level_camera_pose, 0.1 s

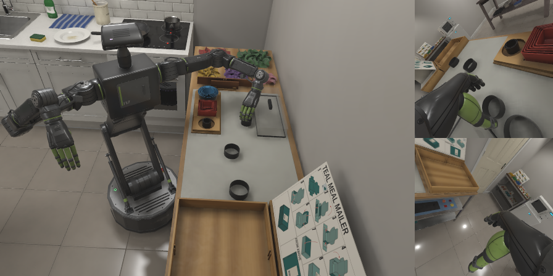R -462 831 760, 0 100 0, 53 0 -85, 96, tips 15 -12 123, 21 106 124, 4 106 125, -13 107 122, -28 104 102. L 267 1059 1324, 0 100 -1, 52 1 85, 83, tips 15 3 125, 21 -96 126, 4 -96 125, -12 -96 121, -28 -97 106. Base. Camera 1140, 3 69 72, 100 -5 0
R384708440500600500553500415096t500500500i500500500m500500500r500500500l500500500 L567765581500600499552501585083t500500500i500500500m500500500r500500500l500500500 B500500500

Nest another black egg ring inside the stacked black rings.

L570765582501600499552500585084t500501500i500499500m500499500
